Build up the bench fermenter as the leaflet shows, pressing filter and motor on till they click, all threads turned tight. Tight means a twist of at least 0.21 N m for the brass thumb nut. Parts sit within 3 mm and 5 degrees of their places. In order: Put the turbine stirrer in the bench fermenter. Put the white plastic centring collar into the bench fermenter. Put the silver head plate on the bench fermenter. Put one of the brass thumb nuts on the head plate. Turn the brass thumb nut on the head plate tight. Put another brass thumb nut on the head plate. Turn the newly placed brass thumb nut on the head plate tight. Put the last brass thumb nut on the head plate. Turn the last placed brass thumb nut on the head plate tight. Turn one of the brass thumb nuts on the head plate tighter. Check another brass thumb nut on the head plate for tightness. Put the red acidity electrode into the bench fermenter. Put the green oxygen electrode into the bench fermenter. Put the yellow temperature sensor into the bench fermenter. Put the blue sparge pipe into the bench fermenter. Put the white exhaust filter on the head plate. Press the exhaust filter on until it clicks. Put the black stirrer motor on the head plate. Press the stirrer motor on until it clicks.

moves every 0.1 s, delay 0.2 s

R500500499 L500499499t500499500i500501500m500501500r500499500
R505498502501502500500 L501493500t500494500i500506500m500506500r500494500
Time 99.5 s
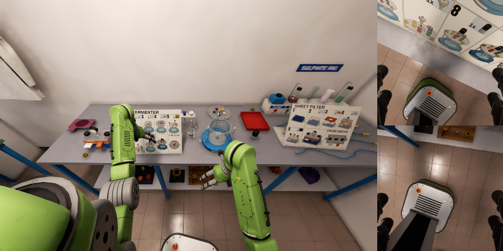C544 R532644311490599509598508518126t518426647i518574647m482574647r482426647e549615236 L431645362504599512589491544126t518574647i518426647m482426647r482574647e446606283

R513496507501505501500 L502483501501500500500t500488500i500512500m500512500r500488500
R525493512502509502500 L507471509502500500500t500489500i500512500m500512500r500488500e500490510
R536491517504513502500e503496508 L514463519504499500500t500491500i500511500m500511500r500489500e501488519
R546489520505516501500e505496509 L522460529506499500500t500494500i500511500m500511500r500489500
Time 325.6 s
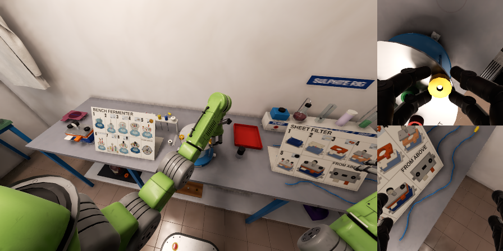C544 R668608294553582523539500408126t518426647i518574647m482574647r482426647e584606250 L529635361500600500542500409023t519520647i518481647m482481647r482520647e488599301

L499499499500500500500
hold
hold
hold
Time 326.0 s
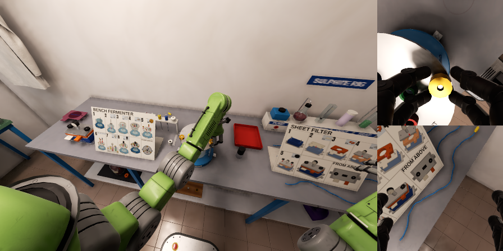C544 R668608293553582523539500408126t518426647i518574647m482574647r482426647e584606250 L530636360500600500544500410023t519520647i518481647m482481647r482520647e488599301

hold
Lt500495500i500505500m500505500r500494500
hold
Lt500495500i500505500m500505500r500494500
Lt500495500i500505500m500505500r500494500
Lt500497500i500502500m500502500r500498500
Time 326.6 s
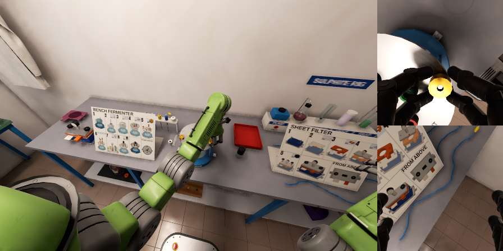C544 R668608293553582523539500408126t518426647i518574647m482574647r482426647e584606250 L530635361500600500544500410014t519515647i518485647m482485647r482515647e488599301

Lt500492497i500512496m500512496r500488495
Lt500484492i500523489m500523489r500477488
Lt500483491i500524487m500525487r500476487
L498498499500513500500t499487494i500519490m500519490r500480490
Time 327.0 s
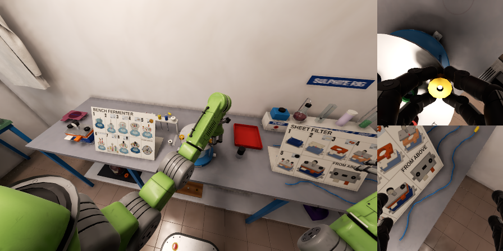C544 R668608293553582523539500408126t518426647i518574647m482574647r482426647e584606250 L530636360500600500544500410000t519508645i518493645m482493645r482507645e488599301

L499498498500536500500t499492496i500516492m500516492r500482491
L499498498500553500500t499496499i500511495m500511495r500487494
L498498498500560499500
L498498498500560499500t499497499i500510496m500509496r500489495
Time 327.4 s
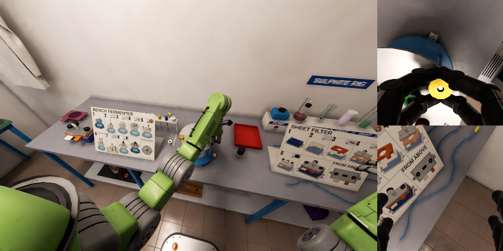C544 R668608293553582523539500408126t518426647i518574647m482574647r482426647e584606249 L529636360499600500512500401000t519503643i518494644m482495644r482507645e487598300

Re501501501 L498498498500560500500t499499500i500507497m500507497r500492497e498486498
L498498498500560500500t499501500i500505498m500504498r500494498
L498499499500560500500t499502501i500503499m500503499r500496499
L498499498500560500500t499502501i500502499m500501500r500498499
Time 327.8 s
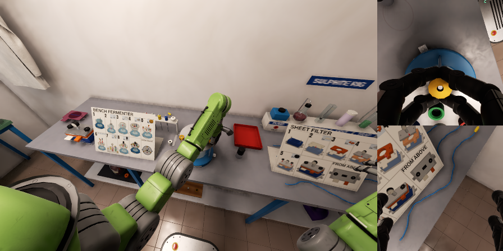C544 R668609293553582523539500408126t518426647i518574647m482574647r482426647e584607250 L529637360500600500423500436000t519504644i518493645m482494645r482507645e486593299

L498499498500560500500t499503501i500501500r500499500
L498499499500560500500t499503501i500501500m500500501
L498499499500560500500i500500501r500499500e500496501
L498499499500560500500t499502501m500499500r500500501
